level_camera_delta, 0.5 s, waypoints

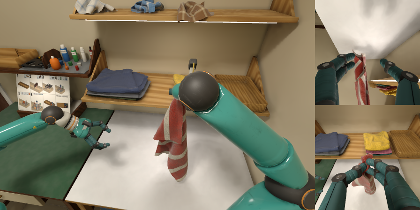R 88 284 446, 6 54 84, 100 1 -8, 0, tips 0 -10 145, 12 5 147, -12 3 146. L -238 556 496, 68 72 16, -4 -18 98, 58, tips 0 38 145, 12 -37 146, -12 -38 146. Base. Camera 1601, -1 60 80, 100 1 0

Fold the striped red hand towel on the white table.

R465454513515492499500t500527484i500479487m500480489 L500500500500500500501t500500500i500500500m500500500 B500500500
